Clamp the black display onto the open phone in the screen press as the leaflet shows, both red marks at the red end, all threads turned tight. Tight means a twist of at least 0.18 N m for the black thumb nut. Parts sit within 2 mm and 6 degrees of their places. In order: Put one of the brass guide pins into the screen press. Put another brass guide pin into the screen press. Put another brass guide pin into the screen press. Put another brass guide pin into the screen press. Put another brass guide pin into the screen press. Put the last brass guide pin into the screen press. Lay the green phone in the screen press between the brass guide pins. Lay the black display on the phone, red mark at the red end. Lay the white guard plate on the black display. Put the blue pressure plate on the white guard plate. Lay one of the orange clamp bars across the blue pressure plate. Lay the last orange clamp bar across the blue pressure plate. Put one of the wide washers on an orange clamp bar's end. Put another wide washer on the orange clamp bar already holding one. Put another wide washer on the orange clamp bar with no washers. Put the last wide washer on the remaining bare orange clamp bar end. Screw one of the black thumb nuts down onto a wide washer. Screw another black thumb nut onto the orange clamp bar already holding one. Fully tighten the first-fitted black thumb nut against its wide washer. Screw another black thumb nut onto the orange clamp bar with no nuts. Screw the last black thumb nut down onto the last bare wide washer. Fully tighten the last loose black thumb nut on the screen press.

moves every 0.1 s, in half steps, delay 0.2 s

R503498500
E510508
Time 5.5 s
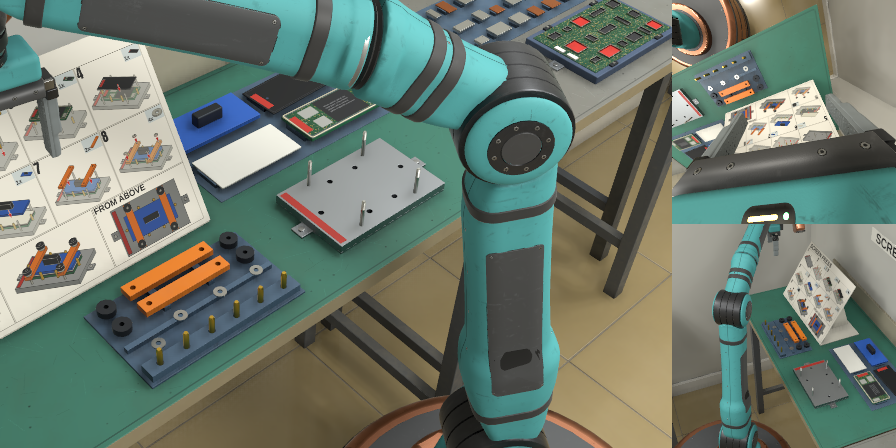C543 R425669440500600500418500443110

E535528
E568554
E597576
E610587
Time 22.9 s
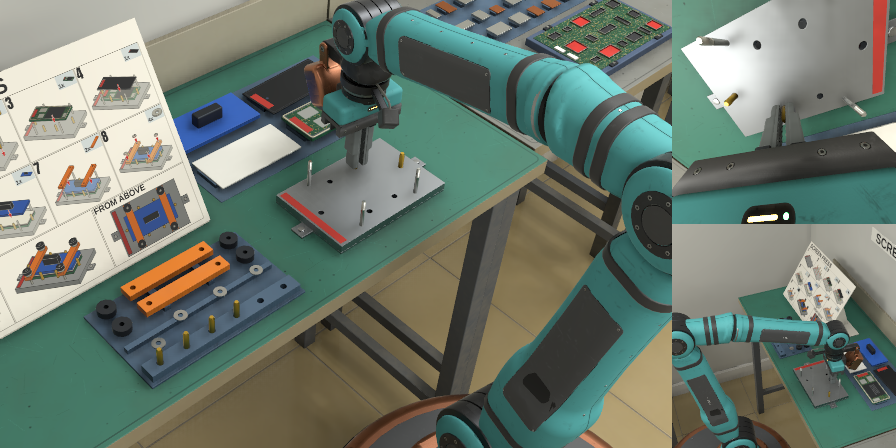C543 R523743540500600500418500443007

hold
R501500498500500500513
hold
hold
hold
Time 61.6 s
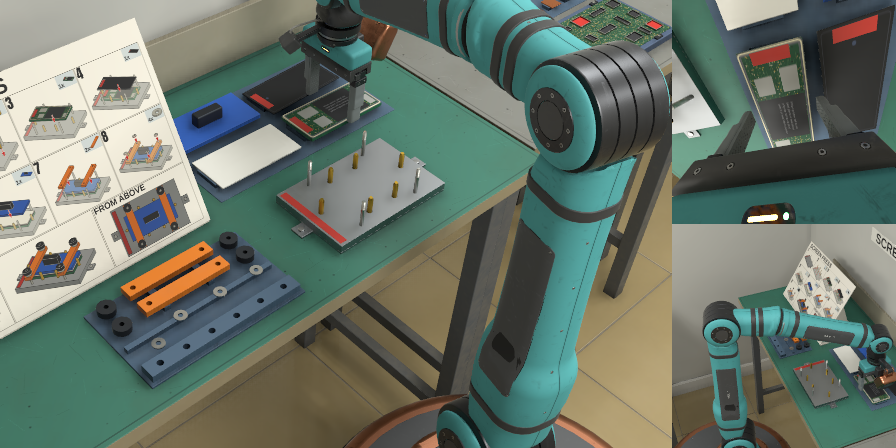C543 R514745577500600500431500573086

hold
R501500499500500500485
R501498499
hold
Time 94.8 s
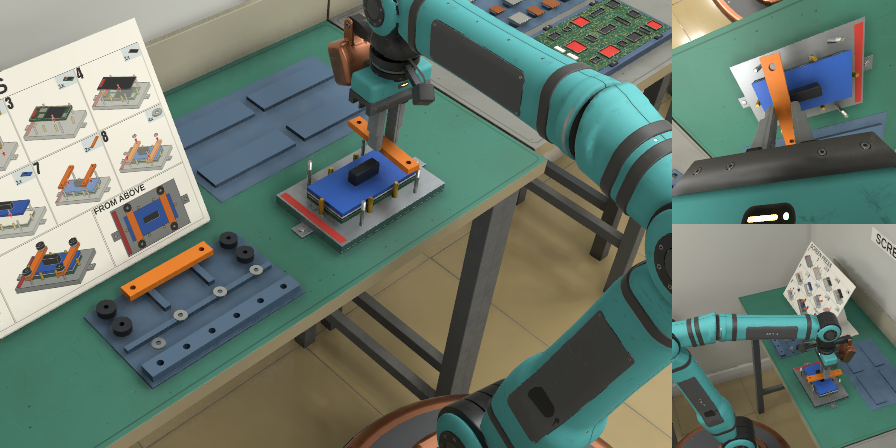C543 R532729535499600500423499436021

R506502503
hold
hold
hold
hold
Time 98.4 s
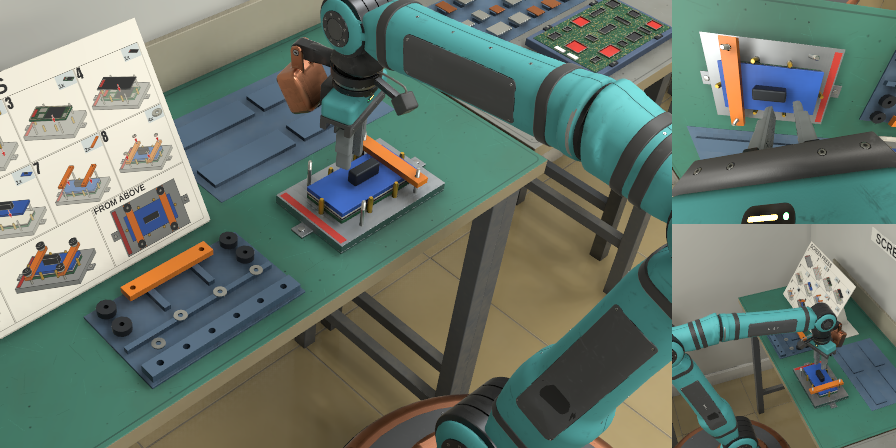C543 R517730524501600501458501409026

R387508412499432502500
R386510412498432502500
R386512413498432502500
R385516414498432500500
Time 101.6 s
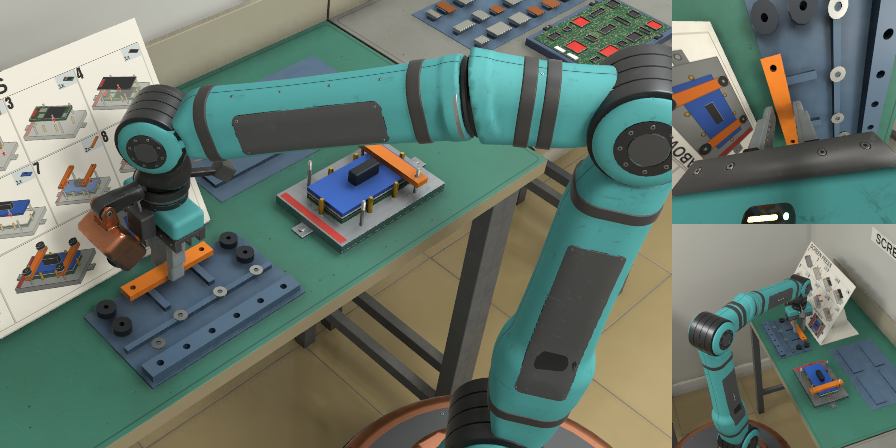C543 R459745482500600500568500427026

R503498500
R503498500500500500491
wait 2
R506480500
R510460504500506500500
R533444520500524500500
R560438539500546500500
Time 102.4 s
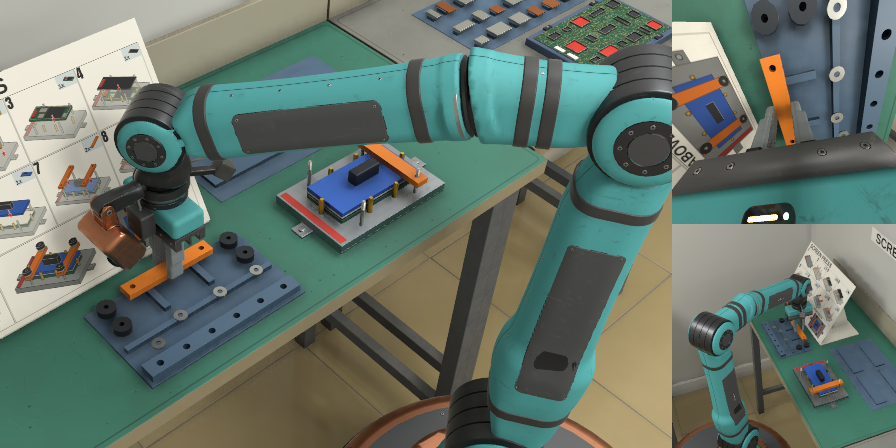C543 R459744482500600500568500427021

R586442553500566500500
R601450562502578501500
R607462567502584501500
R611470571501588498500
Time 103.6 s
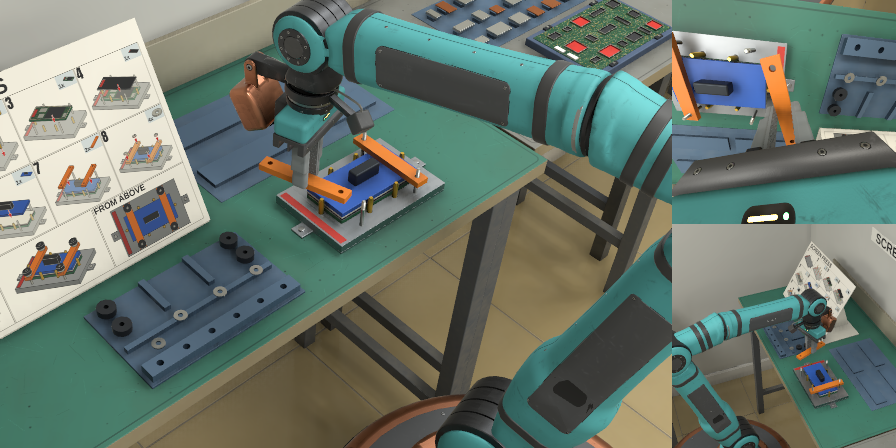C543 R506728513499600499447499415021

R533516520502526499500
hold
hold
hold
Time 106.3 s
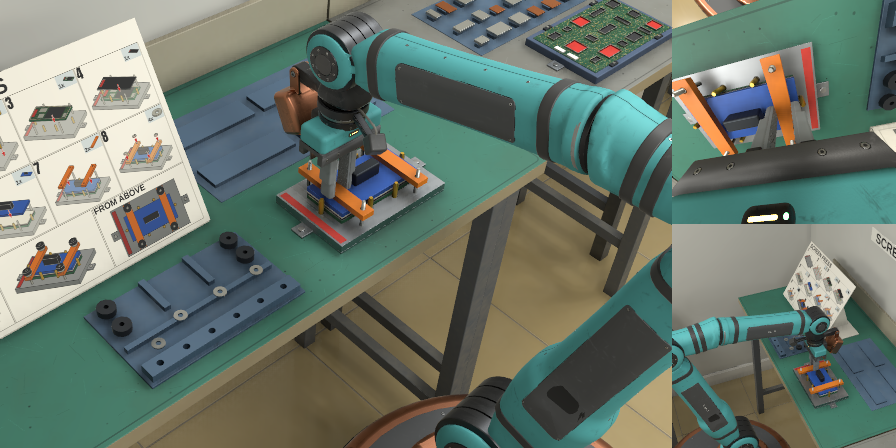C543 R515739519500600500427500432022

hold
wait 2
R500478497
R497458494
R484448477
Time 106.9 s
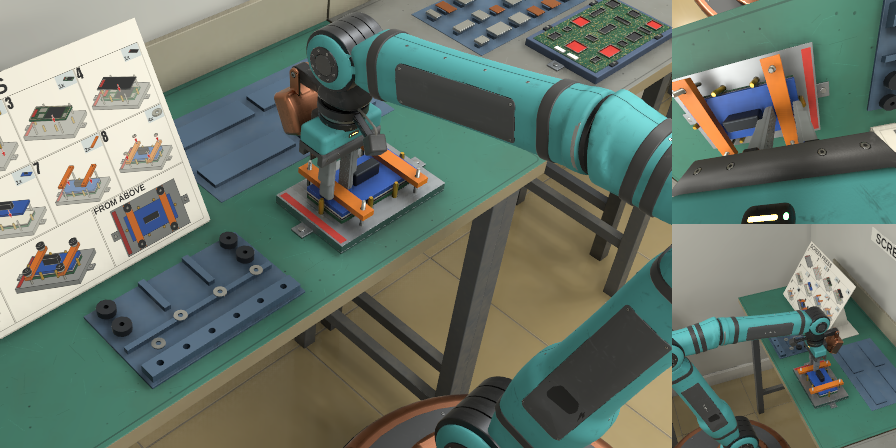C543 R515739519500600500427500432026

R466454452
R443474426
R427492405
R418510394
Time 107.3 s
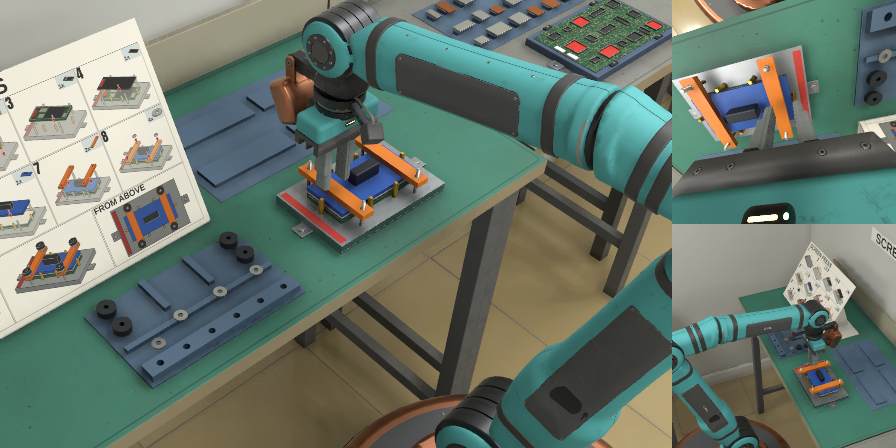C543 R512732515500600500427500432026

R417522390
R421534394
R429544403
R444548426
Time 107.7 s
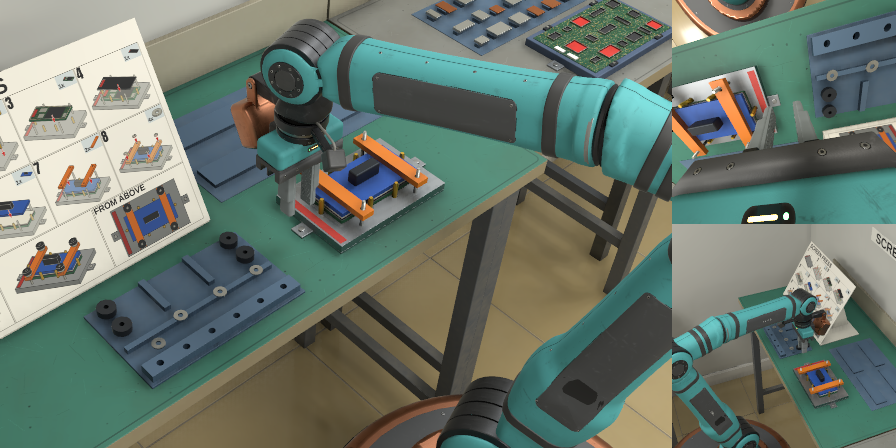C543 R499732499500600501427501432026

R463544449
R481530474
R492514488
hold
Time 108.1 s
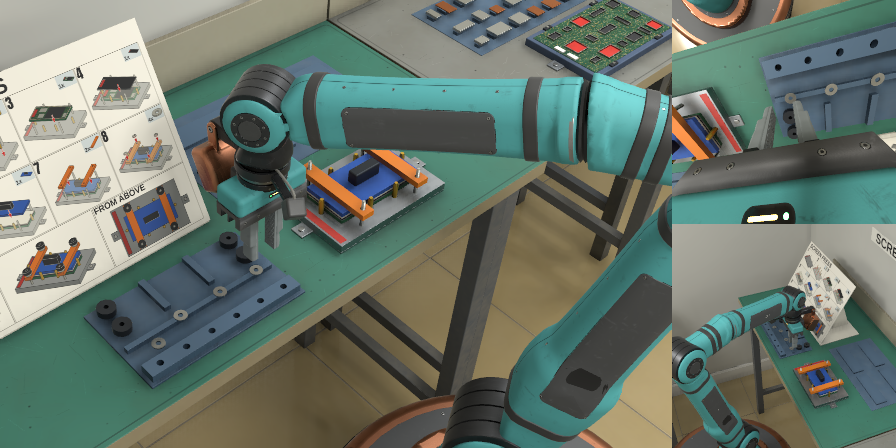C543 R489740486500600500427501432026

hold
R501500499
hold
hold
R501510499
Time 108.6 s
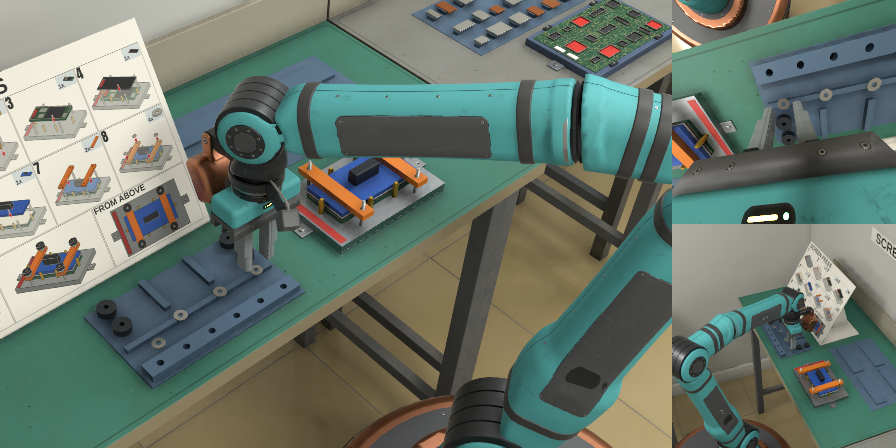C543 R488742484500600500427500432026

R501520499
R501524499
R501520499
R501512499
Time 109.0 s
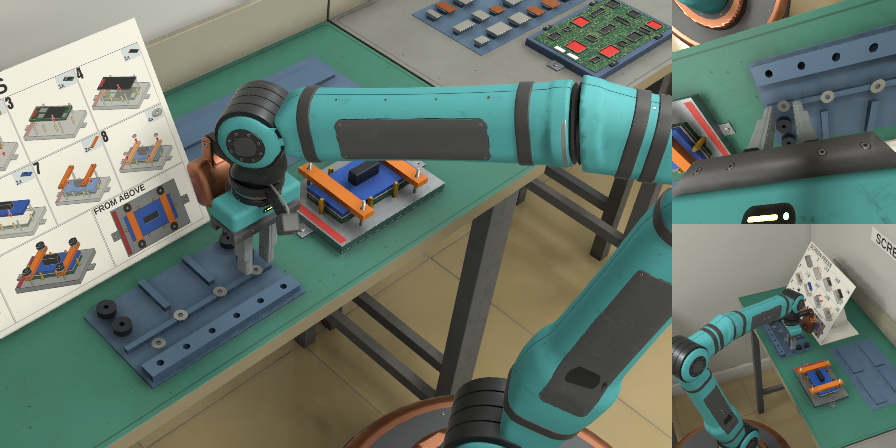C543 R488744484500600500427500432026

hold
hold
R501498499500498500487
hold
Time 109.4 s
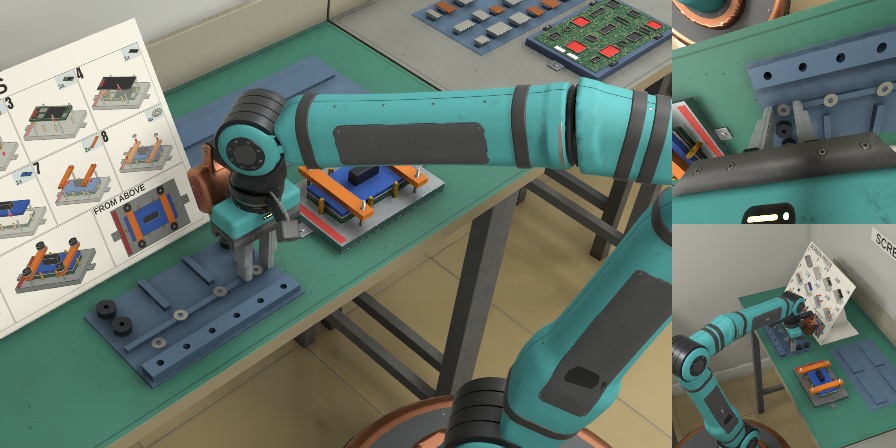C543 R488746484500600500427500432026

hold
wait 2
R501498499501500501495
hold
hold
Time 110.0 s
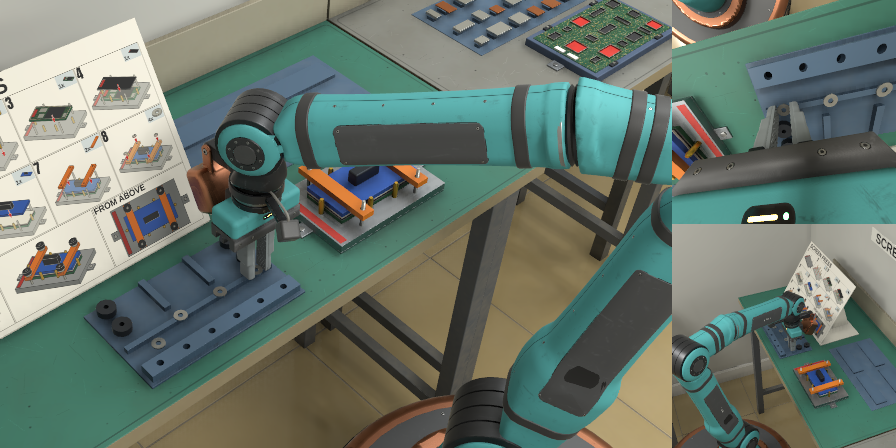C543 R488746485500600500427500431017

hold
R503482500
R507464507
R521450531
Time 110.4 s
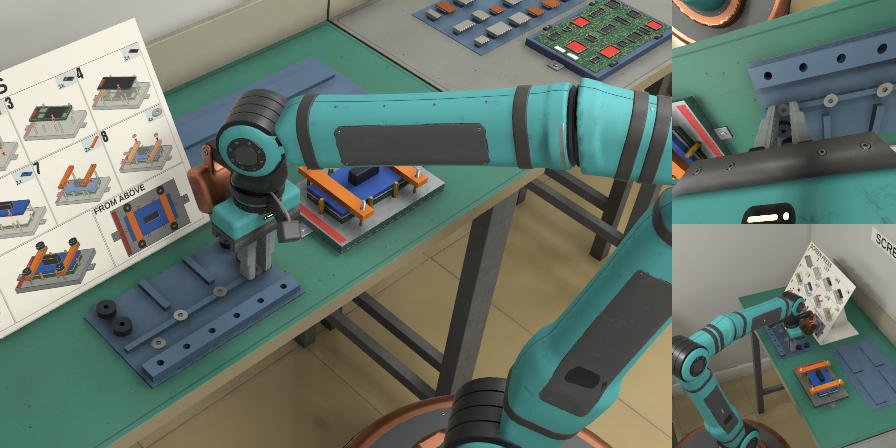C543 R488746485500600500427500431017

R536450558
R552456585
R561464599
R565470606
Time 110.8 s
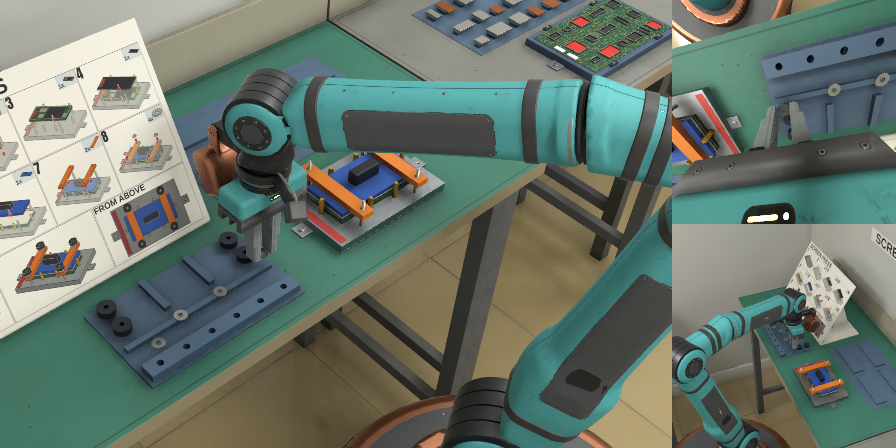C543 R491740489499600500427499431017

R568474608
R567476610
R568478611
R568480611
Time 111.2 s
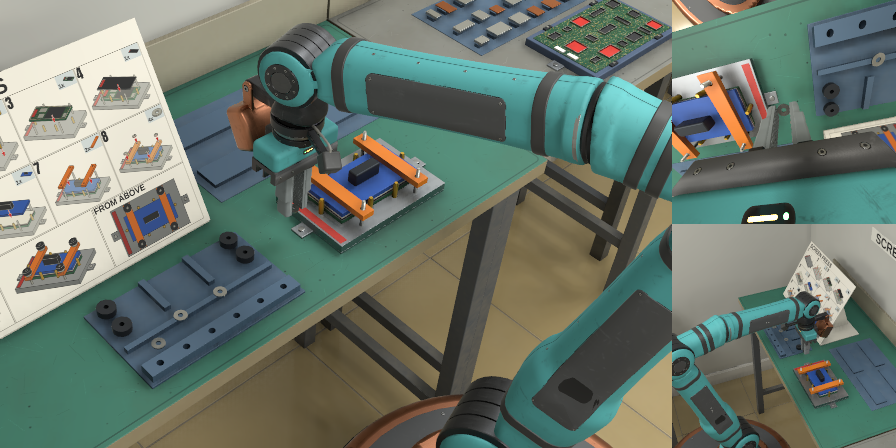C543 R501735506499600499427499431017

R568482611
R568484611
R567484610
R564486604
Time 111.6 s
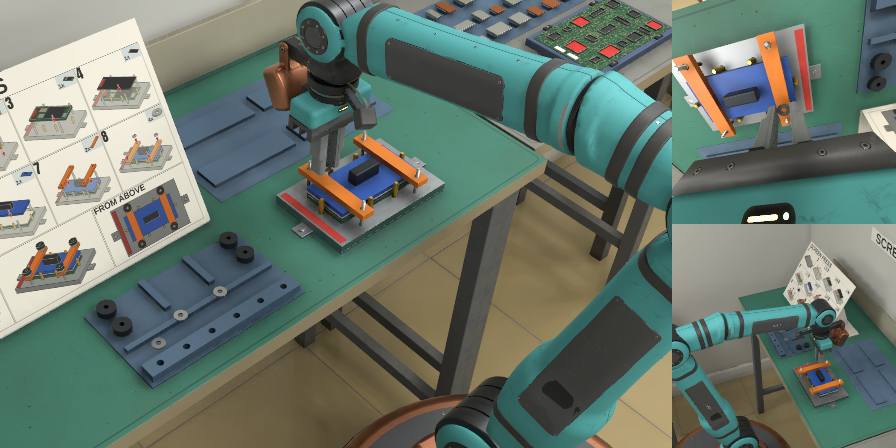C543 R512731525499600499427499431017

R556488592
R543498568
R528508540
R513510518
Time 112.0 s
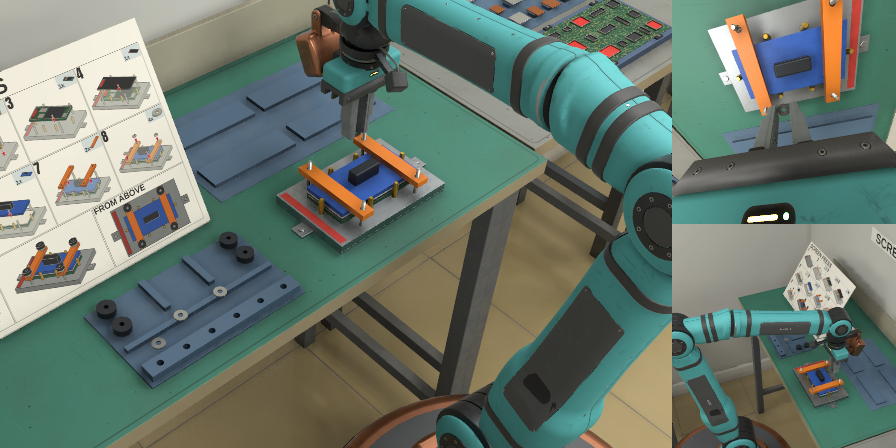C543 R522729542499600500427499431017

hold
R501500501
hold
hold
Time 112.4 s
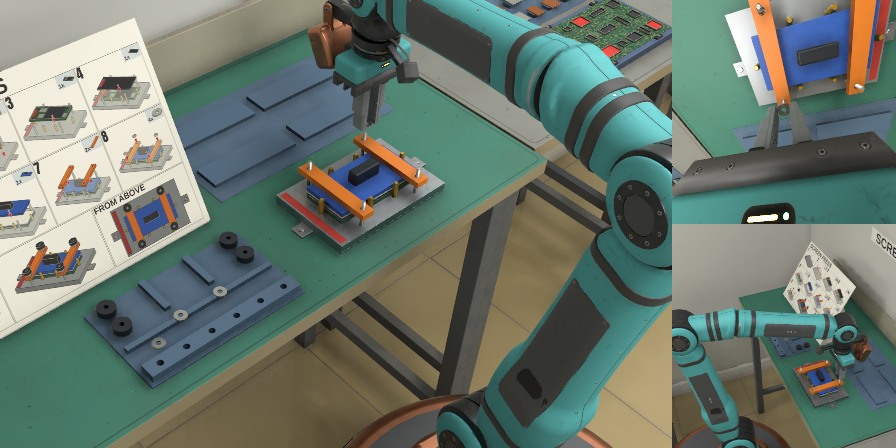C543 R526730548499600500427500431017

R500508500
R500518500
R500522500
R501522499
R501518499
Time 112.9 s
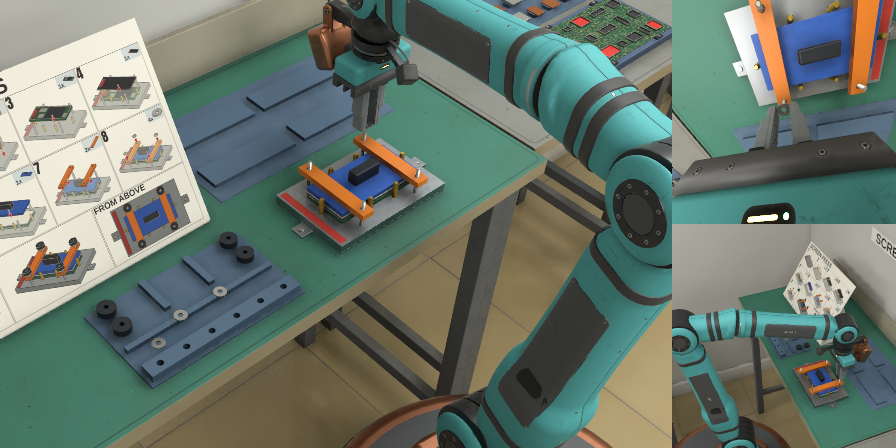C543 R526732548499600500427500431017

R501518499
R501516499
R501514499
hold
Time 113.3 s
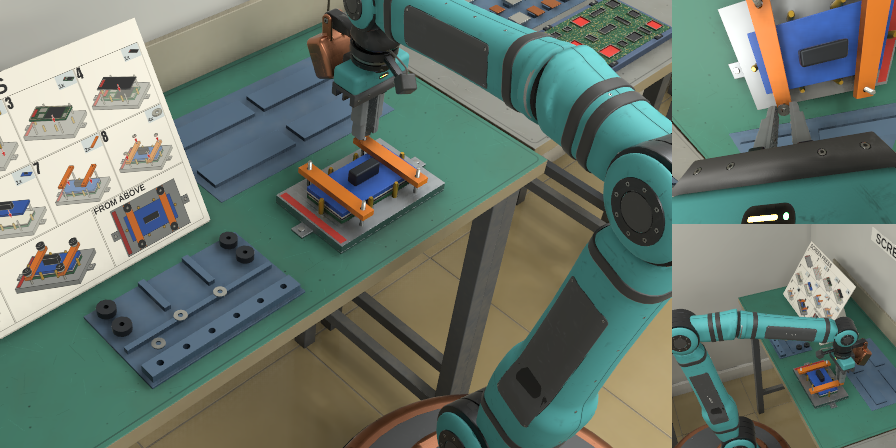C543 R526735548499600500427500431017

R499504499
hold
hold
R501498499
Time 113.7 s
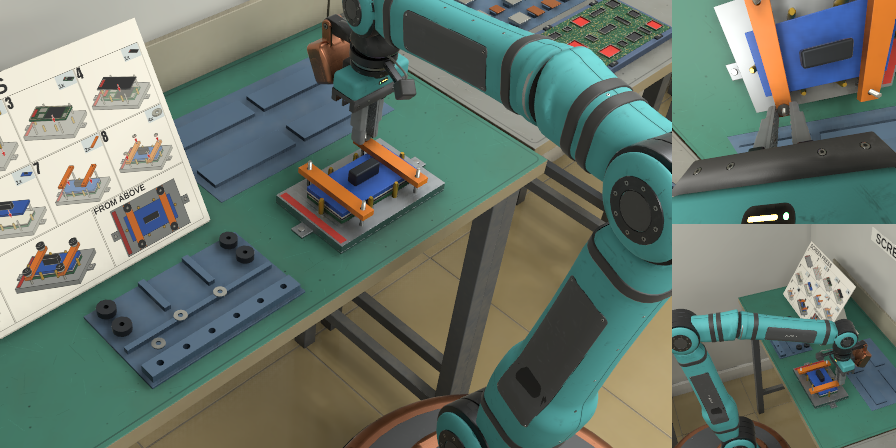C543 R526737548499600500427500431017

hold
R501498499500500500510
R501498499500500500509
hold
hold
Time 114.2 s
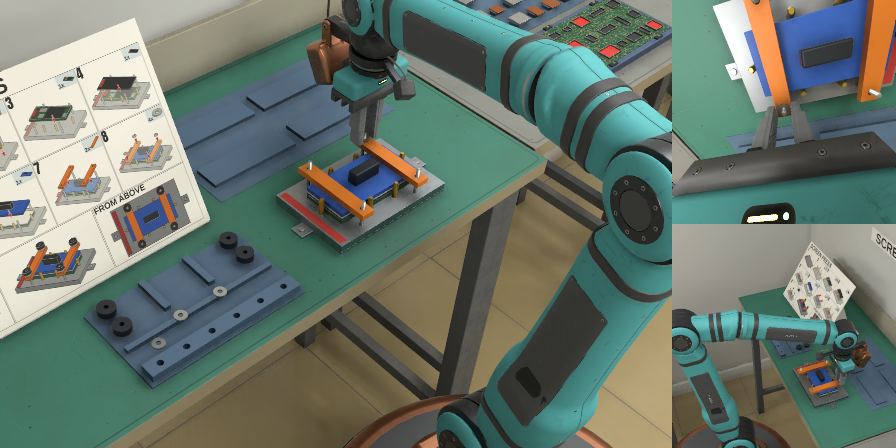C543 R525738548500600500427500431027

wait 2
R500478497
R498460493
R484450471
R466456443
R445468415
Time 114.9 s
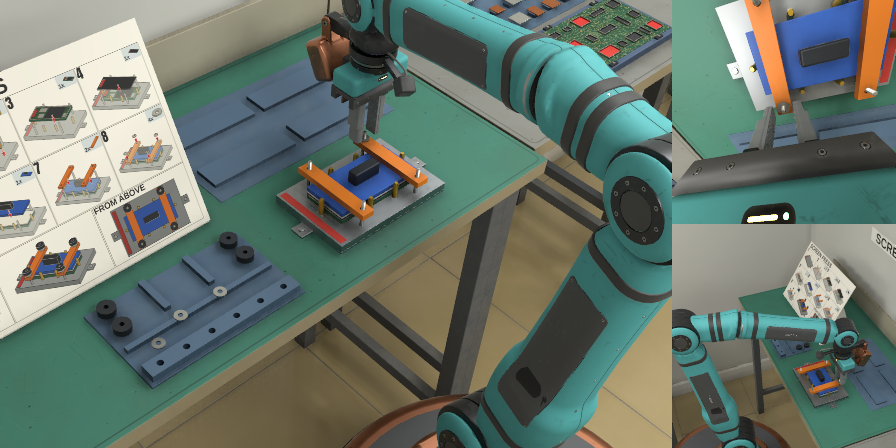C543 R525735548500600500427500431026

R435480397
R429490389
R428496385
R428502385
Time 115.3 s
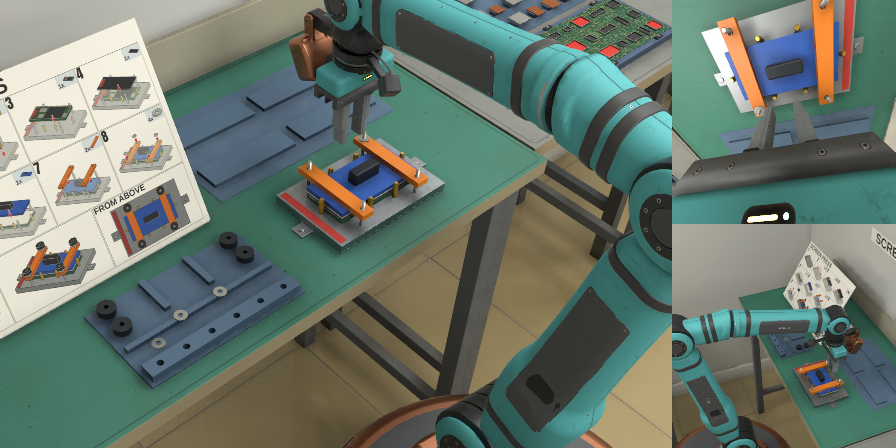C543 R518729536500600501427500431026

R428506385
R428508385
R428512385
R426514386
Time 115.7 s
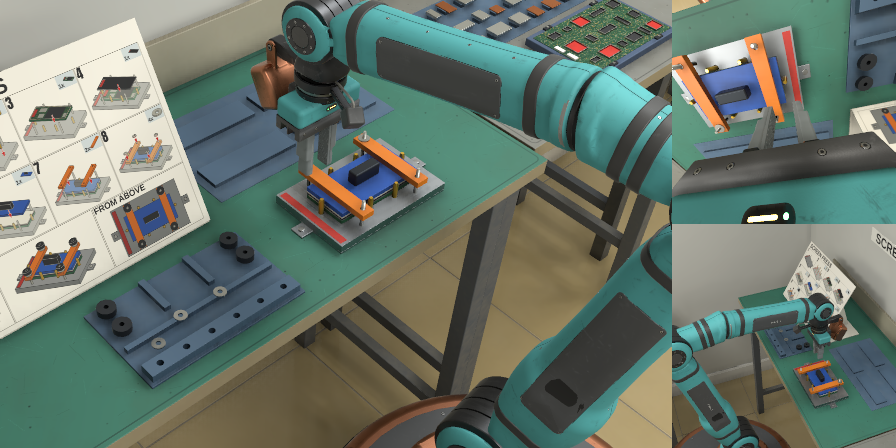C543 R505729517500600501427501431026

R426518386
R426522386
R428526387
R432532391
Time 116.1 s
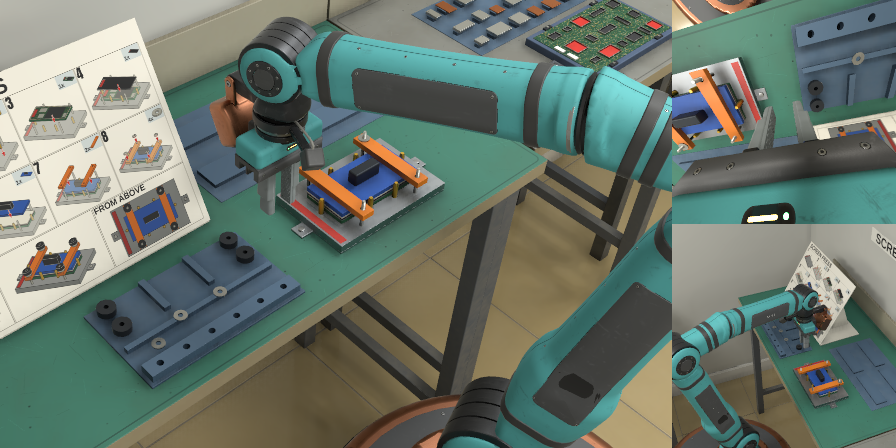C543 R493731499500600501427501431026

R438538400
R453540422
R467538447
R484528471
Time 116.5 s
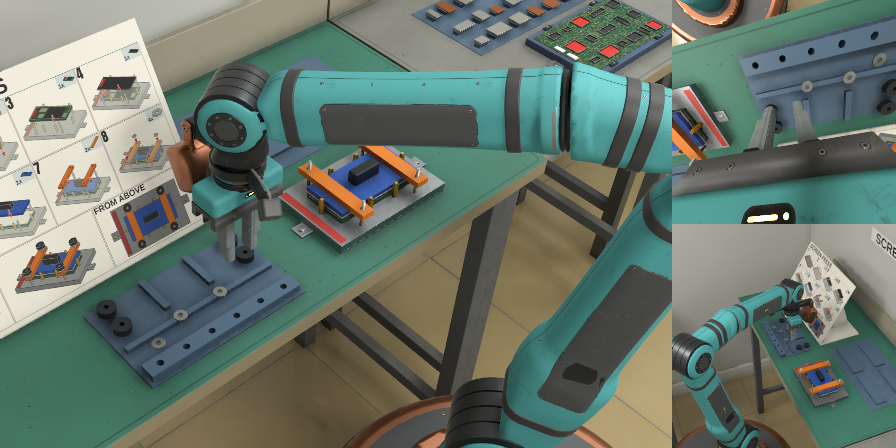C543 R481737481500600501427501431026

hold
hold
hold
hold
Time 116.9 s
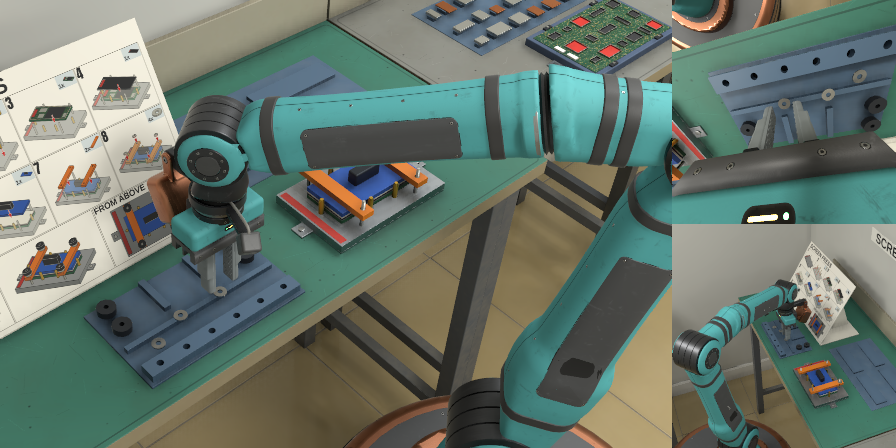C543 R477742474500600500427500431026

R501510499
R501520499
R501524499
R501520499
R501512499
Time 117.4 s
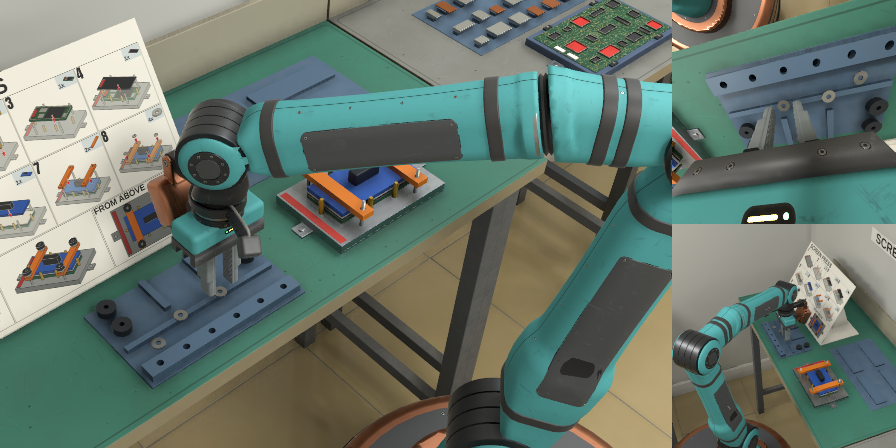C543 R477744474500600500427500431026

hold
hold
R503498500500500500487
hold
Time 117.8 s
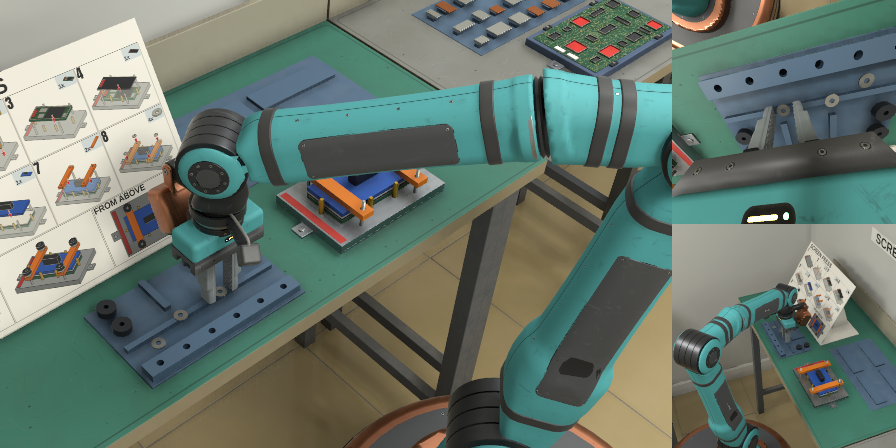C543 R477746474500600500427500431026

hold
R501498499
hold
R501498499500500500495
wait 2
R503480500
R507462504
